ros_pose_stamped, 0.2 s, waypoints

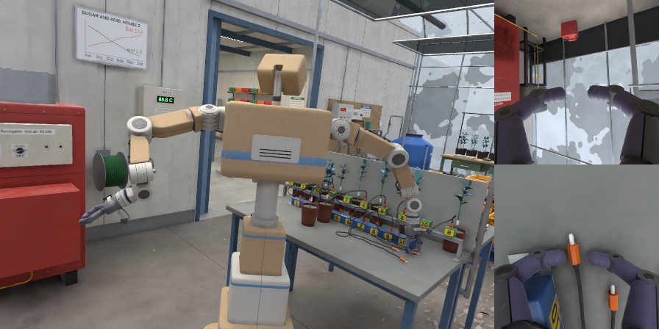R 6 -719 2, -17 -10 -98, -49 87 -1, 25, tips 0 -21 130, 0 20 130. L -276 679 170, -18 84 -51, -98 -21 0, 25, tips 0 21 130, 0 -20 131. Base. Camera -1376 177 625, 98 -6 -18, -4 -100 9
right_pose: {position: {x: 0.0058, y: -0.7192, z: 0.0019}, orientation: {x: 0.252, y: -0.962, z: 0.029, w: 0.097}}
right_gripper: {position: 0.0248}
right_thumb: {thumb_x: 0.0000, thumb_y: -0.0209, thumb_z: 0.1300}
right_index: {index_x: 0.0000, index_y: 0.0205, index_z: 0.1302}
left_pose: {position: {x: -0.2763, y: 0.6793, z: 0.1698}, orientation: {x: -0.675, y: 0.545, z: 0.388, w: 0.312}}
left_gripper: {position: 0.0248}
left_thumb: {thumb_x: 0.0000, thumb_y: 0.0210, thumb_z: 0.1304}
left_index: {index_x: 0.0000, index_y: -0.0204, index_z: 0.1306}
base: {forward: 0.0000, left: 0.0000, turn_left: 0.000}

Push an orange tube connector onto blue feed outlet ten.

right_pose: {position: {x: -0.0019, y: -0.7098, z: 0.0018}, orientation: {x: 0.246, y: -0.959, z: 0.041, w: 0.134}}
right_thumb: {thumb_x: 0.0000, thumb_y: -0.0215, thumb_z: 0.1300}
right_index: {index_x: 0.0000, index_y: 0.0207, index_z: 0.1303}
left_pose: {position: {x: -0.2764, y: 0.6792, z: 0.1697}, orientation: {x: -0.675, y: 0.546, z: 0.388, w: 0.311}}
left_gripper: {position: 0.0246}
left_thumb: {thumb_x: 0.0000, thumb_y: 0.0211, thumb_z: 0.1306}
left_index: {index_x: 0.0000, index_y: -0.0211, index_z: 0.1305}
